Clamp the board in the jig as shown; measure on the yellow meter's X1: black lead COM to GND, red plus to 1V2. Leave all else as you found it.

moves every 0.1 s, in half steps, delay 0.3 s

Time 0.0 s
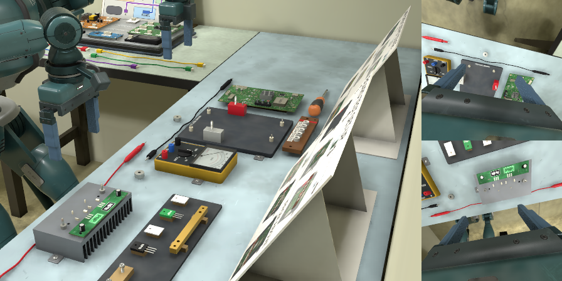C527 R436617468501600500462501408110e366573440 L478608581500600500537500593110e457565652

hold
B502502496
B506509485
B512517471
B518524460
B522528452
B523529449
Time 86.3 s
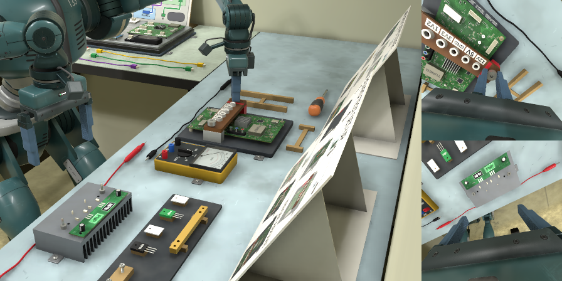C527 R430617462501600500439501421110e357574453 L515641580500600499517500599019e495576652

L500500500500618500500
L500500500500620500500
L500500500500620500500e500502502
L500500500498618500500
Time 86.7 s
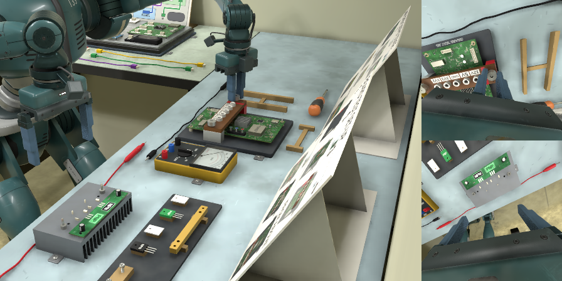C527 R430617462501600500439501421110e357574453 L515641580500600500587500550019e495576651

L500500500498618500500e500500500
L500500500500618498500
L500500500500620498500
L498500500500620500500e500500500
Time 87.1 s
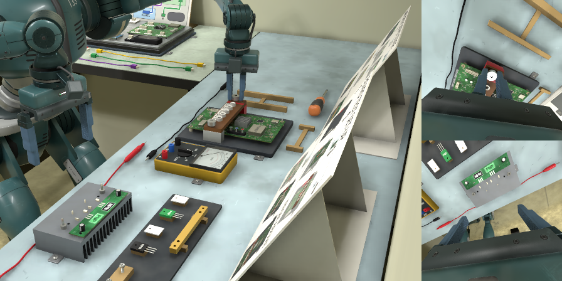C527 R431617462501600500439501421110e357574453 L515641580499600500593501464019e495577652

L498500500498618500500
L498500500498618500500
L498500500500620500500e500502500
L498500500500620500500
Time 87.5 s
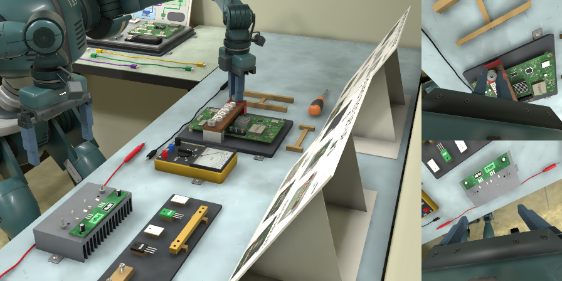C527 R431617462501600500439500421110e357574453 L515641580500600500530500405019e495578652

L498500500500618500500
L498500500500610500500e500498500
L498500500500570500500
L500500500500526500500
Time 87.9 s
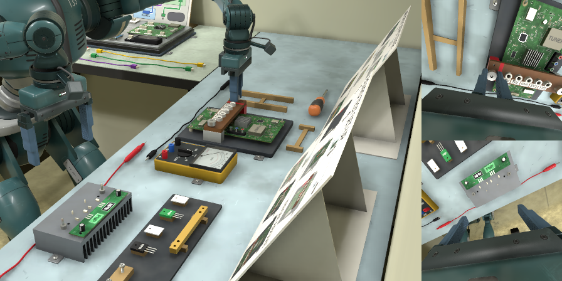C527 R430617462501600500439501421110e357574453 L515641580500600500445500416019e495579652

hold
hold
L498500500500474500510
L498500500500444500509
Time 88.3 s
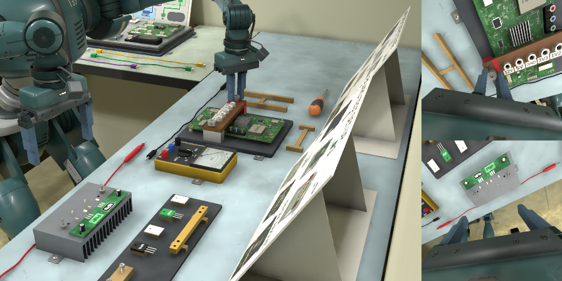C527 R430617462501600500439501421110e357574453 L515641580500600500416500446019e495578652

L500500500500416500500
L502500502500394500500e500496498
L500500502500384500500
L500500500500382500500
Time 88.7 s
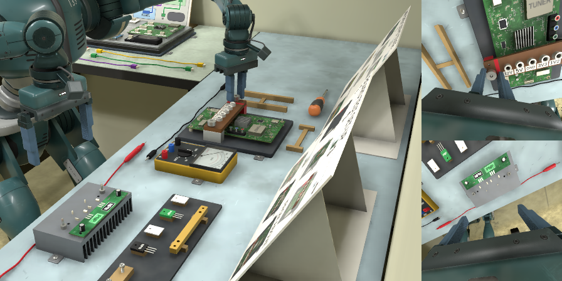C527 R430617462501600500439501421110e357574453 L515641580500600500434500425028e495578652

L500500500500382500500e500496498
L500500500500380502500
L500500498500380500500
L500500500500380500500e500494498
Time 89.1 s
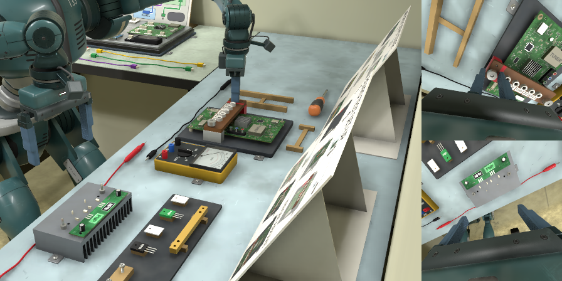C527 R430617462501600500439501421110e357574453 L515641580500600500513500401028e495578652

L500500500500382500500
L500500500500382502500
L500500500500382502500e500496498
L500500500502382500500
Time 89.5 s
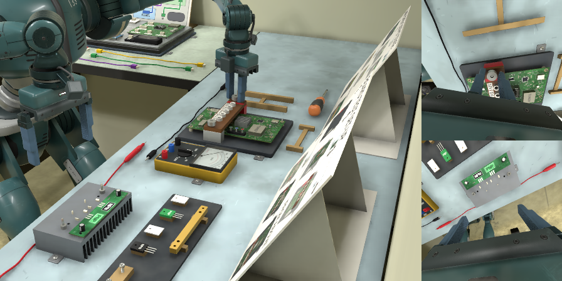C527 R431617462501600500439501421110e357574453 L515641580500600500586500449028e495577652

L500500500502382500500
L500500500500380502500e500496498
L500500500500380500500
L500500500500382500500
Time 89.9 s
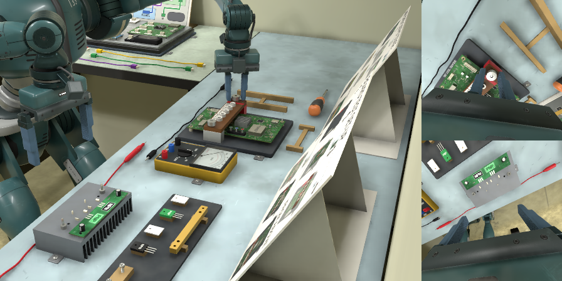C527 R430617462501600500439501421110e357574453 L515641580500600500594500534028e495577651

L500500500500382500500e498496504
L500500500500380500500
L498500500500382500500
L500500500500382500500e498492502
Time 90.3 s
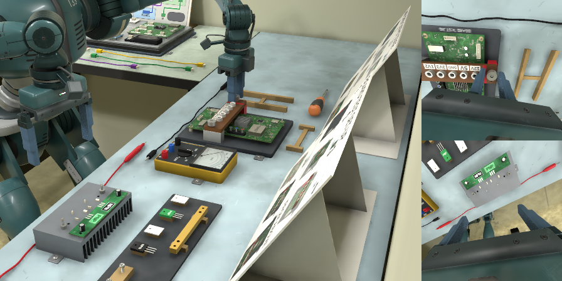C527 R430617462501600500439501421110e357574453 L515641580500600500533500594028e495576651

L500500500500380500500
L500498500500382500500
L500500500500382502500
L500500500500390500500e498492502
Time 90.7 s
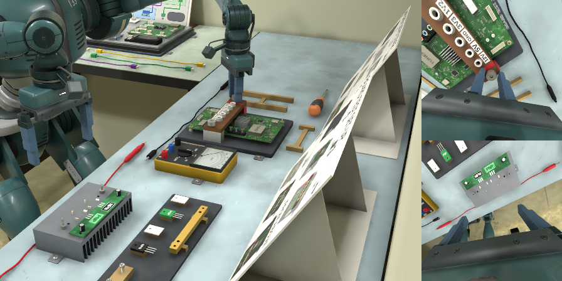C527 R431617462501600500439500421110e357574453 L515641580500600500447500585028e495575651

L500500500500430500500
L500500500500474500500
hold
hold
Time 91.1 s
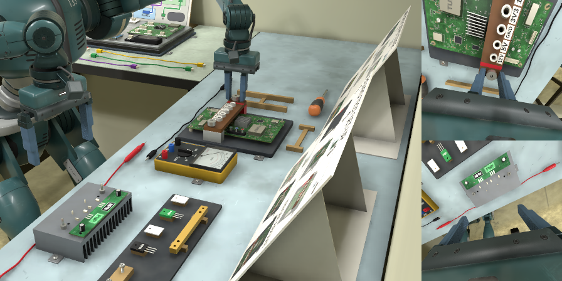C527 R431617462501600500439501421110e357574453 L515641580500600500402500520028e495574651

L500500500500526500472
L500500500500556500500
L500500500500584500500
L500500500500606500500e500502502
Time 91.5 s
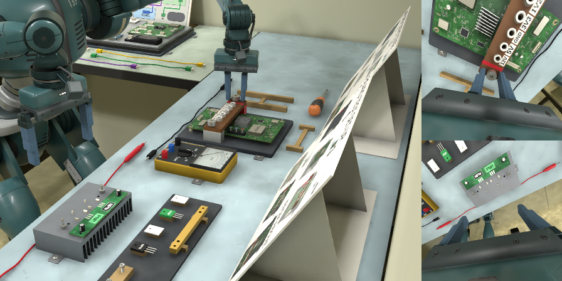C527 R430617462501600500439501421110e357574453 L515641580500600500401500517028e495574651

L500500500500616500500
L500500500498620500500
L498500500498620500500e498500504
L498500500500618500500
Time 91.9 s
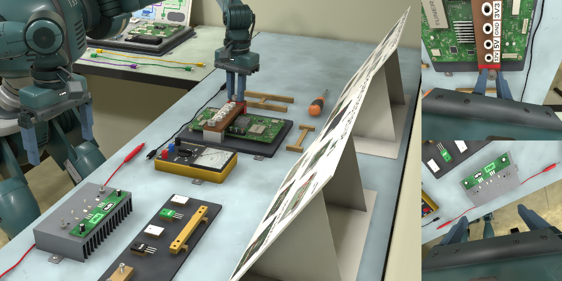C527 R431617462501600500439501421110e357574453 L515641580500600500433500575020e495575651

L498500500500618500500
L498500500500620500500
L498500500500620500500e500500500
L498500500500618500500
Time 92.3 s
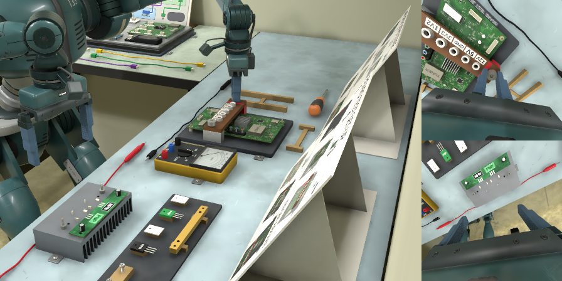C527 R430617462501600500439501421110e357574453 L515641580500600500516500599020e495576651

L498500500500618500500
L500500500498620500500e500500500
L500500500498620500500
L500500500500618500500
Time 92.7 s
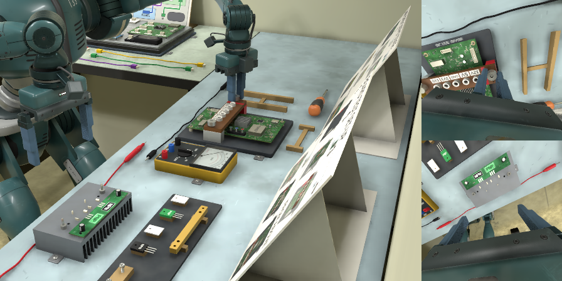C527 R431617462501600500439501421110e357574453 L515641580500600500587500550020e495577651

L500500500500618498500
L500500500500620498500e500500500
L500500500500620500500
L500500500500620500500
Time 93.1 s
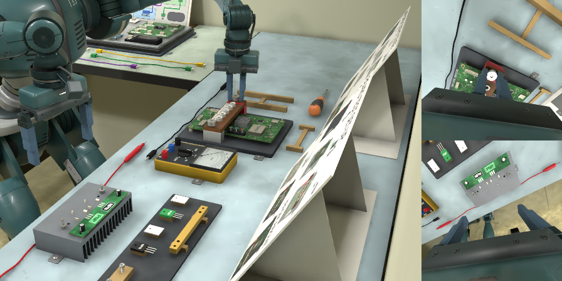C527 R431617462501600500439500421110e357574453 L515641580500600500593500464020e495578652

L500500500498620500500e498498504
L500500500500460500500
hold
hold
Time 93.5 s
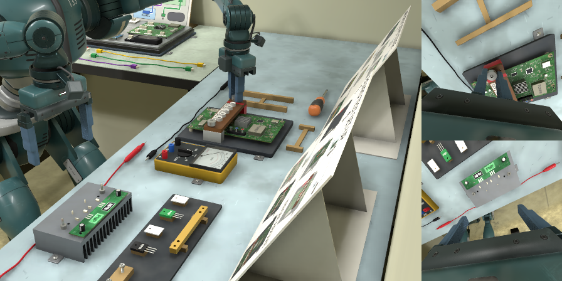C527 R430617462501600500439501421110e357574453 L515641580500600500531500405021e495578652

hold
hold
L500500500500510500500
L500500500500520500500
